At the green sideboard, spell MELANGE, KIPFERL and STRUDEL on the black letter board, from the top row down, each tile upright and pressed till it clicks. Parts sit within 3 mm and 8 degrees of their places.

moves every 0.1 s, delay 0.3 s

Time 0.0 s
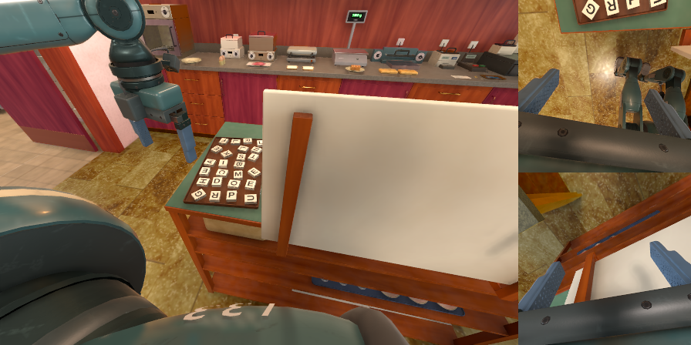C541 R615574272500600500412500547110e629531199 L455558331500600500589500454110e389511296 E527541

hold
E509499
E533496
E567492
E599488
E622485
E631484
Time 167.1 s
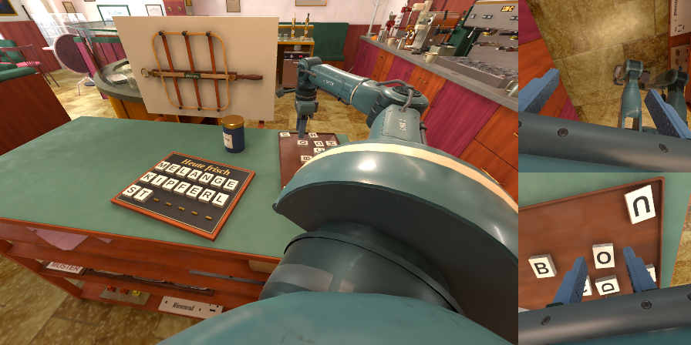C540 R542591415499600500501500600047e568541345 L393559198500600500558500582110e418511128 E445540

R511507512501498499500
hold
hold
hold
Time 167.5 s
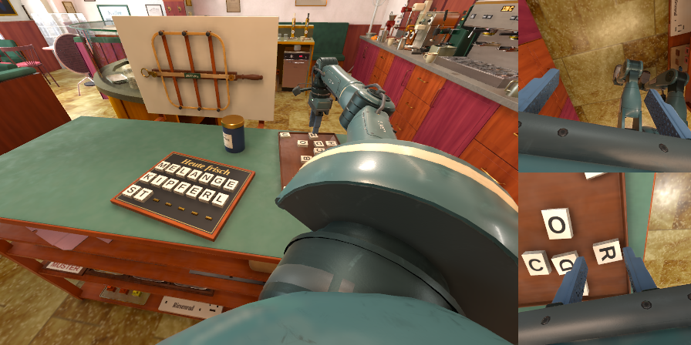C540 R556593426499600500496500600047e556544351 L393559198500600500558500582110e418511128 E445540

hold
hold
R500508498
R500515496499500500500
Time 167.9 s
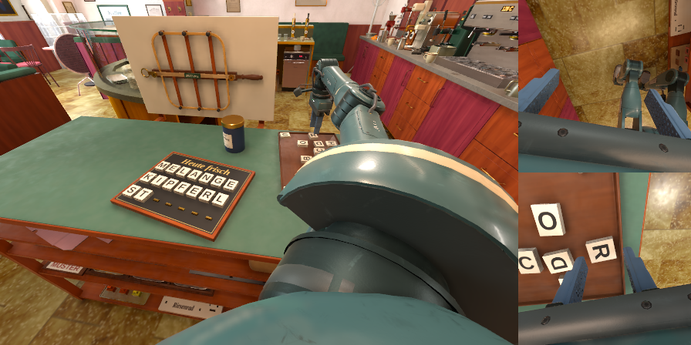C540 R557594427500600501495500600047e554544351 L393559198500600500558500582110e418511128 E445540

R500514498
R499509500
R499505500
R500503500500500500480
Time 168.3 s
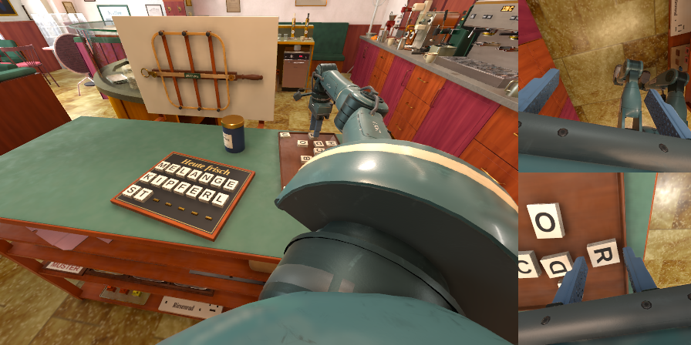C540 R557598426500600500495500600047e556545351 L393559198500600500558500582110e418511128 E445540

R500501500
hold
hold
R500499500
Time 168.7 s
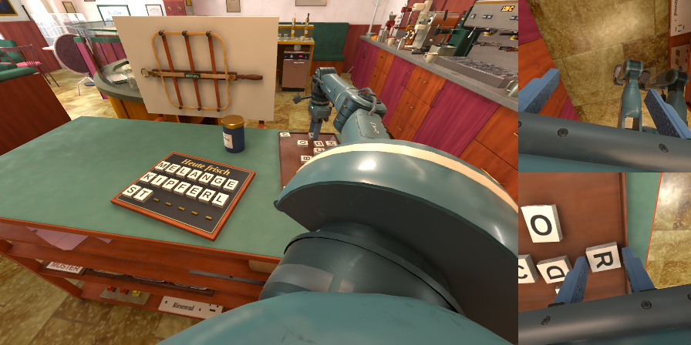C540 R557600426500600500495500600040e555546351 L393559198500600500558500582110e418511128 E445540

R500492500
R499484499
R494483496501501500500
R487486491
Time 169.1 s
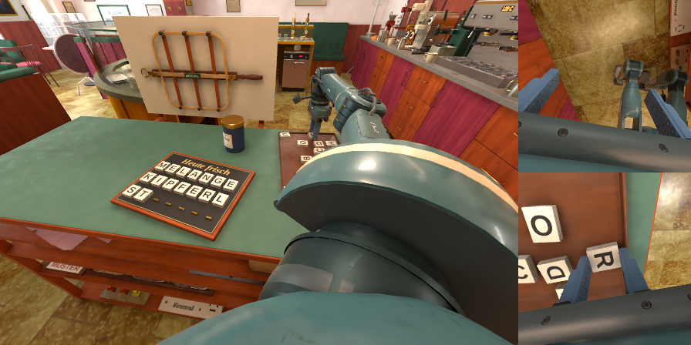C540 R557600426500600500495500600036e555546351 L393559198500600500558500582110e418511128 E445540

R476490482500502500500
R465492475499504501500
R456495468499505501500
R451497464499505501500
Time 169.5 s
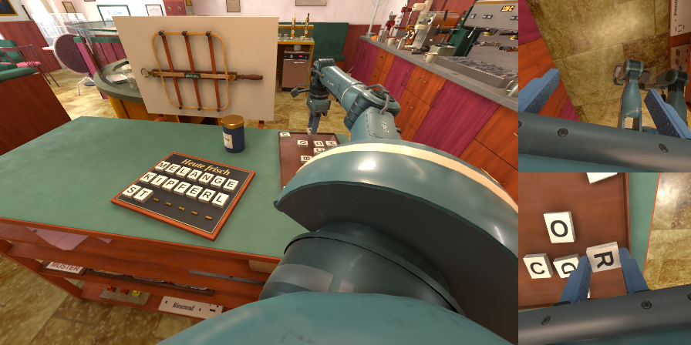C540 R553593423501600501496499600036e560544349 L393559198500600500558500582110e418511128 E445540

R449498463499505500500
R449499464499505500500
R448500464499505501500
R448500464500505501500
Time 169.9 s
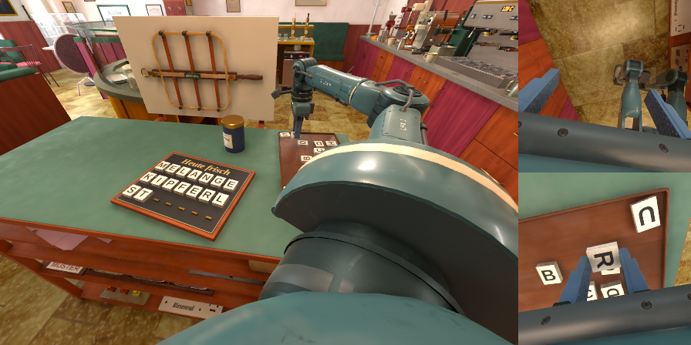C540 R533591410501600501503499600036e570541344 L393559198500600500558500582110e418511128 E445540

R449501464500505500500
R449501464499505500500e482506510
R449500465499505501500e478506511
R449500465500505501500e474508512
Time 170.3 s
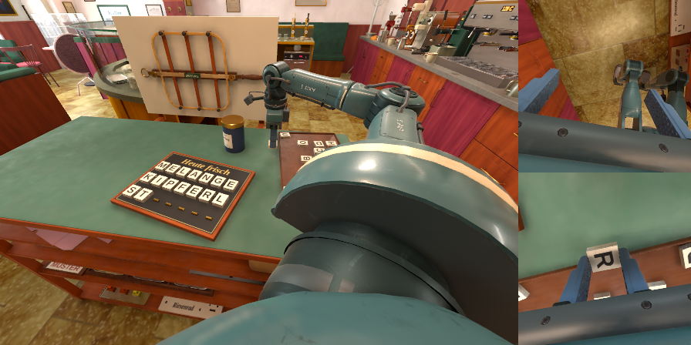C540 R511590394500600501511499599036e568541345 L393559198500600500558500582110e418511128 E445540

R450500464500505500500e469511512
R450499465500505500500e463511512
R450500465499505500500e461511510
R449500464500505500500e455509509
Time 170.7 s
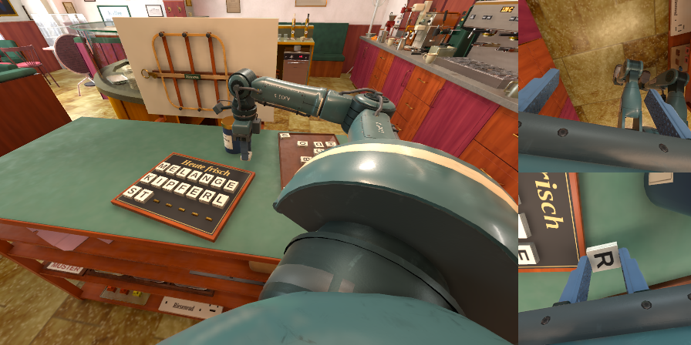C540 R488591379500600500518500598036e559545349 L393560198500600500558500582110e418512128 E445540

R449501464500505500500e454509506
R450500465500505500500
R450500465500505501500
R450501465500505501500
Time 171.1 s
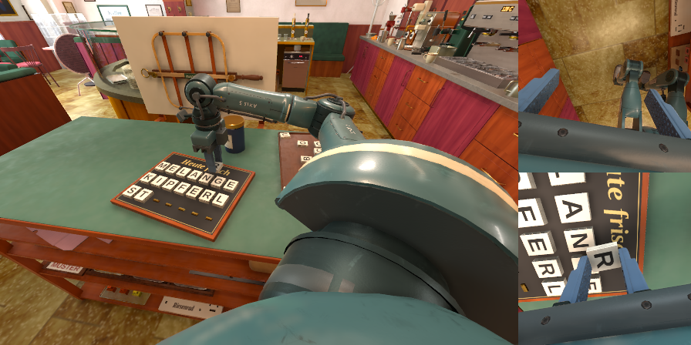C540 R466591363501600501525499597036e542549354 L393559198500600500558500582110e418511128 E445540

R453502467500505500500
R458502471500504500500
R469503478500503501500
R481504486500502501500
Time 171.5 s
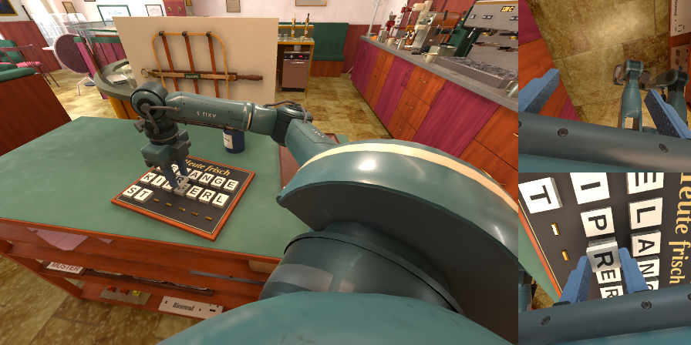C540 R444591348500600500533500594036e519553354 L393559198500600500558500582110e418512128 E445540

R491503493
hold
hold
hold
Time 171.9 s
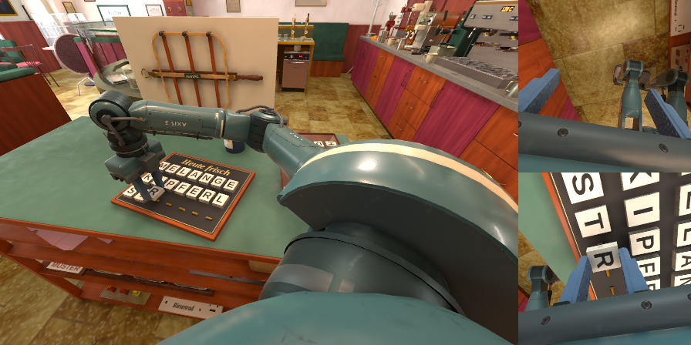C540 R432593339500600500537500593036e505555351 L393559198500600500558500582110e418512128 E445540

R501506500
R501511500
R500510500
R500508500
R500510500
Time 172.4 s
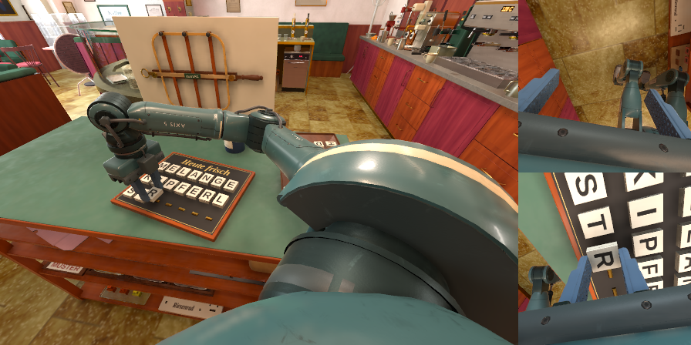C540 R432594339500600500537500593036e504555351 L393559198500600500558500582110e418512128 E445540

R500514500
R500517501
R500521501
R501522501
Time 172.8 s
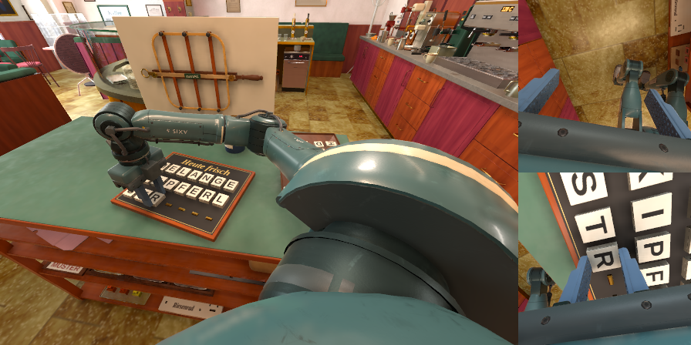C540 R432598339500600500537500593036e505557350 L393559198500600500558500582110e418512128 E445540

hold
hold
R500511501
R500503501500500499510
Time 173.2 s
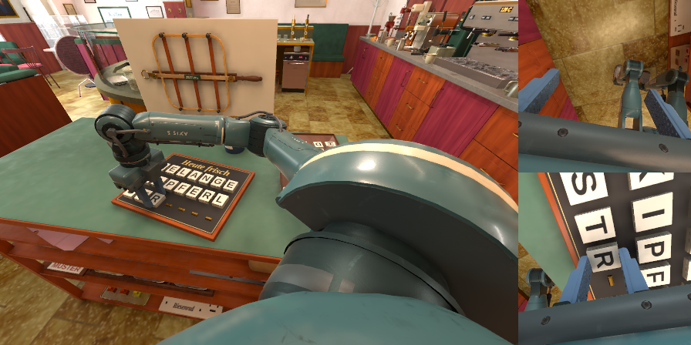C539 R431598340499600500537500593036e504557351 L393559198500600500558500582110e418512129 E445540

R500501501
hold
hold
R500498500
R500492500
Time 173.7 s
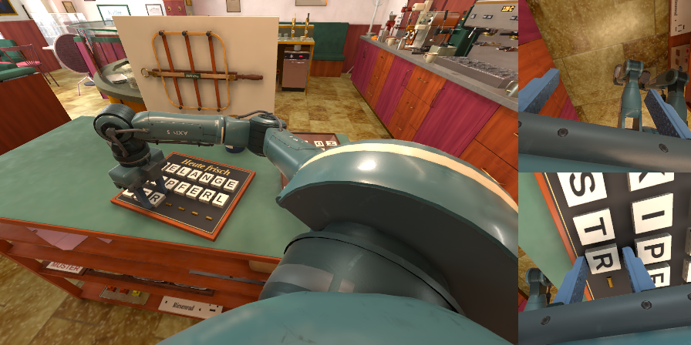C540 R432598339500600500537500593046e505557350 L393559198500600500558500582110e418512128 E445540

R501485501500501500500
R506486504500502500500
R514490510500504500500
R526494518500507500500
